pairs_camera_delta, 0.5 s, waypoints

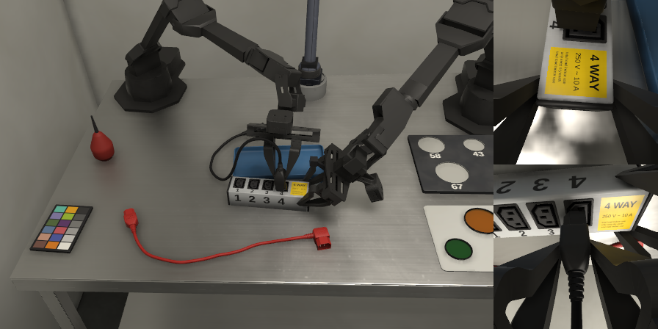R 71 21 998, -7 98 19, 98 10 -17, 21. L 124 65 1027, -60 53 60, 16 -66 74, 50. Camera 762, -6 -75 -66

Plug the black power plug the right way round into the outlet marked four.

R: position x=+4 y=+0 z=+1 rotation rx=-3.2 ry=-0.6 rz=+0.0 grip=-4 | L: rotation rx=+0.1 ry=-0.1 rz=+0.0 grip=-4
